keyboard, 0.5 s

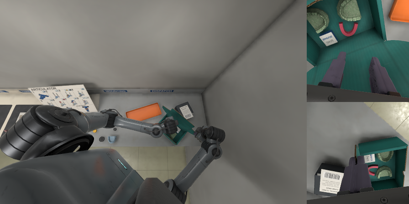R 302 767 45, -7 100 7, -68 0 -73, 2. L 141 788 130, 22 93 28, -30 -21 93, 44. Base. Camera 952, 0 94 35, 100 0 0

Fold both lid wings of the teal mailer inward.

L> a65 r44 w54 i9 e34 j9 x6
